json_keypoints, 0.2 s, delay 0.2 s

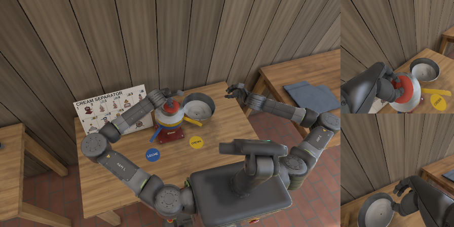R 521 -232 1079, 41 50 -76, 77 -64 0, 21, tips 15 29 124, 24 65 125, 6 65 125, -10 40 66, -22 39 59. L 505 94 1111, -5 -31 -95, -99 16 1, 6, tips 15 -31 124, 16 -58 125, 7 -45 63, -10 -43 56, -22 -42 51. Base. Camera -133 263 2040, 52 -14 -84, -23 -97 1
{"right": {"points": [471.1, -291.1, 1170.4, 504.8, -218.6, 1078.6, 536.2, -244.7, 1078.7], "thumb": [15.2, 29.1, 124.2], "index": [24.1, 64.8, 125.0], "middle": [6.2, 64.8, 125.0], "ring": [-10.1, 40.4, 66.1], "little": [-21.7, 39.5, 59.2]}, "left": {"points": [512.0, 130.9, 1225.2, 492.6, 96.0, 1111.3, 518.1, 92.0, 1111.1], "thumb": [15.3, -30.6, 124.1], "index": [15.8, -58.0, 125.5], "middle": [6.6, -44.8, 62.9], "ring": [-10.0, -42.7, 56.0], "little": [-21.8, -41.8, 51.1]}, "base": [0.0, 0.0, 0.000]}

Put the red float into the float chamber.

{"right": {"points": [471.2, -291.3, 1170.1, 504.9, -218.7, 1078.4, 536.3, -244.8, 1078.4], "thumb": [15.3, 29.1, 124.2], "index": [24.1, 64.9, 125.0], "middle": [6.1, 64.1, 125.0], "ring": [-10.1, 40.6, 66.1], "little": [-21.6, 39.5, 59.2]}, "left": {"points": [544.8, 132.5, 1216.5, 527.5, 97.5, 1102.6, 547.1, 93.8, 1102.5], "thumb": [17.2, -44.6, 120.1], "index": [17.8, -46.0, 120.5], "middle": [6.5, -44.7, 63.3], "ring": [-10.6, -42.1, 56.4], "little": [-21.4, -41.8, 51.2]}, "base": [0.0, 0.2, 0.000]}
